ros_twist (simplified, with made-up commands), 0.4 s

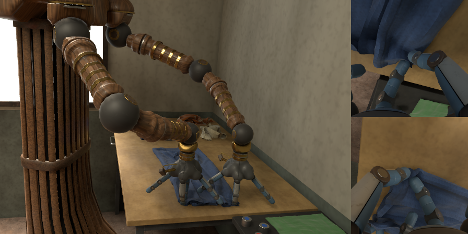R 525 -176 820, 0 1 -100, 1 100 1, 5, tips 0 -11 179, 146 0 158, 0 13 178, -146 0 158. L 728 -114 822, 1 0 -100, 1 100 0, 3, tips 0 10 180, 146 0 158, 0 -13 180, -146 0 158. Base. Camera 669 -1361 1484, -16 95 -26, 98 18 7

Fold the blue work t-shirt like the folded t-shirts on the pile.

right_twist: {linear: {x: 0.000, y: 0.001, z: 0.000}, angular: {x: 0.00, y: 0.00, z: 0.00}}
right_gripper: {position: 0.000}
right_thumb: {thumb_x: 0.000, thumb_y: 0.011, thumb_z: -0.008}
right_index: {index_x: -0.008, index_y: 0.000, index_z: 0.006}
right_middle: {middle_x: 0.000, middle_y: -0.024, middle_z: -0.011}
right_ring: {ring_x: 0.013, ring_y: 0.000, ring_z: 0.011}
left_twist: {linear: {x: 0.000, y: 0.003, z: 0.001}, angular: {x: 0.00, y: 0.00, z: 0.00}}
left_gripper: {position: 0.000}
left_thumb: {thumb_x: 0.000, thumb_y: -0.018, thumb_z: -0.008}
left_index: {index_x: -0.013, index_y: 0.000, index_z: 0.012}
left_middle: {middle_x: 0.000, middle_y: 0.025, middle_z: -0.014}
left_ring: {ring_x: 0.008, ring_y: 0.000, ring_z: 0.007}
cmd_vel: {linear: {x: 0.000, y: 0.000}, angular: {z: 0.000}}
